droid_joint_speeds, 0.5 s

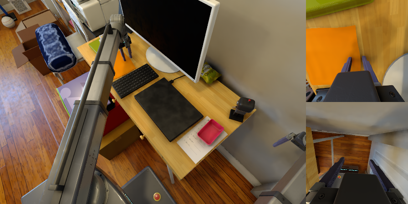R joints 0 124 159 0 -90 0, 732 -172 14, 0 0 -100, 0 -100 0, 80. L joints 49 159 182 0 -90 37, 541 726 14, 0 0 -100, 100 -8 0, 33. Torso joints 503. Camera 247 7 717, 27 44 -86, 79 -61 -7

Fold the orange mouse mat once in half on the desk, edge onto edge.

[0.00, 0.000, 0.000, 0.00, 0.00, 0.00, 0.00, 0.02, -0.005, -0.006, -0.01, 0.00, -0.02, 1.00, 0.000]
